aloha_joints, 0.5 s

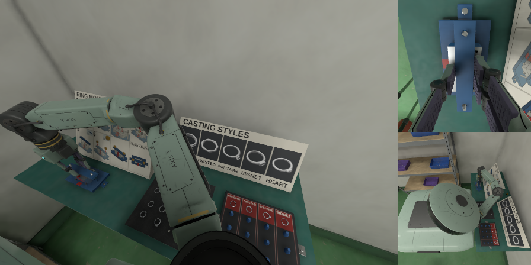R joints -37 107 -96 78 -72 88 24, 365 579 867, 0 0 -100, 100 0 0, 26. Torso joints 599. Base. Head 20 42. Camera 235 29 1335, 70 25 -67, 34 -94 0
[-0.649, 1.865, -1.680, 1.366, -1.264, 1.529, 0.418, 0.21, 0.599, 0.000, 0.000, 0.000, 0.349, 0.731]

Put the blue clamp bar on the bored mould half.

[-0.649, 1.860, -1.684, 1.367, -1.268, 1.525, 0.418, 0.34, 0.599, 0.000, 0.000, 0.000, 0.346, 0.730]
